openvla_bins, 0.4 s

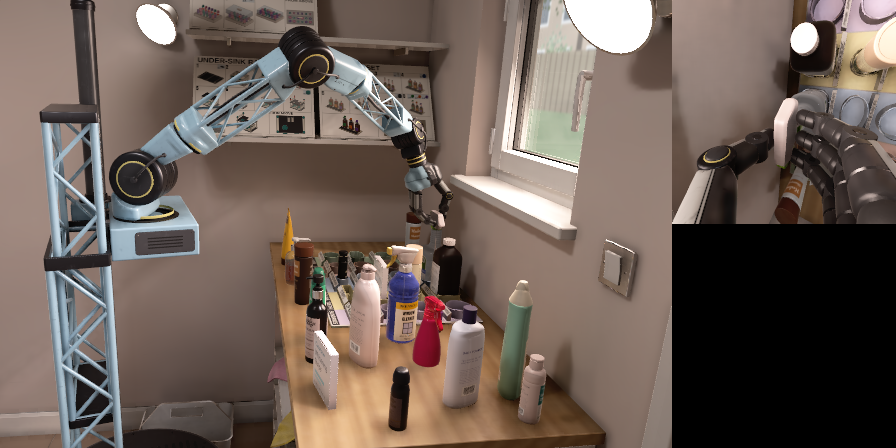R 319 -29 1747, 37 89 28, -92 40 -6, 21, tips 0 -19 175, 30 23 178, 0 25 177, -30 18 178. Camera 644, 4 -97 -25

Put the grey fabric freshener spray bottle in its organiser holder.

128 130 129 128 128 128 10 128 128 128 128 128 128 128 128 128 128 128 128
